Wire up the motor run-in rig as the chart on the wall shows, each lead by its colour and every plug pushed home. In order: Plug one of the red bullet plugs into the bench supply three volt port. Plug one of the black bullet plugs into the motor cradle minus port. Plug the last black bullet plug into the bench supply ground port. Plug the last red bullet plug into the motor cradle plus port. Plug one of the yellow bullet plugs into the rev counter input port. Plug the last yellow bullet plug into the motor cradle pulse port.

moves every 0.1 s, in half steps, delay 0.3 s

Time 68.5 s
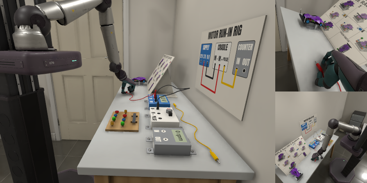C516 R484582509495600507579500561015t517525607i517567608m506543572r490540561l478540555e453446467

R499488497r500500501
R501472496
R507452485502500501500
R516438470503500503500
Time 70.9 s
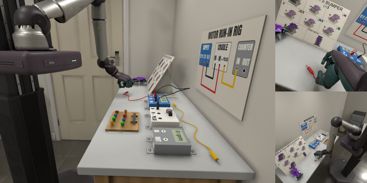C516 R481570502513596525598492481012t517528606i518566608m506543574r490540566l479539560e446439468

R487528502489522513500
R496518501
R498508499
hold
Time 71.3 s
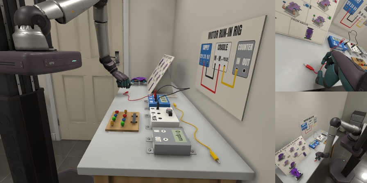C516 R478573502507599512589500454012t517528606i518566608m506543574r490540566l479539560e449443468

hold
hold
R503502505
R504508512
R510516522
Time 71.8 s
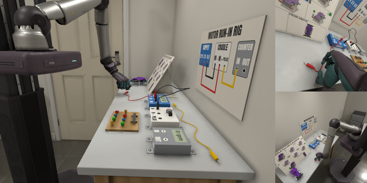C516 R477574502506599511588500452012t517528606i518566608m506543574r490540566l479539560e450444468

R513524530
R513532530
R511536525
R508532515
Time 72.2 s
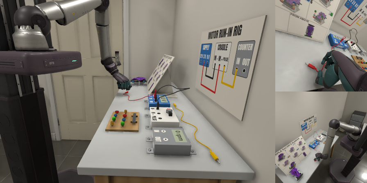C516 R479576504506599511588500453012t517528606i518566608m506543574r490540566l479539560e450448470

R504526508
R501516503
hold
hold
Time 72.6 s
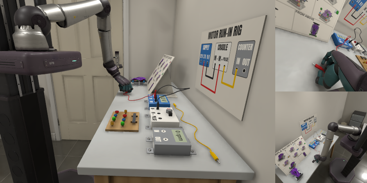C516 R481582508506599510588500452012t517528606i518566608m506543574r490540566l479539560e451454472

hold
R498500499t500505500i500495500
R498498499
R498496499
Ri501495500
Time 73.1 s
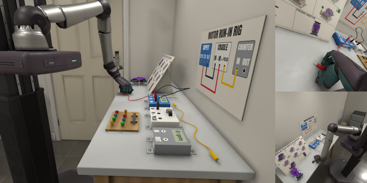C516 R481583509506599511588500453012t517528606i518566607m506543574r490540566l479539560e451454472

hold
Rt501502500i501495500
Rt500503500i500495500
Ri500495500
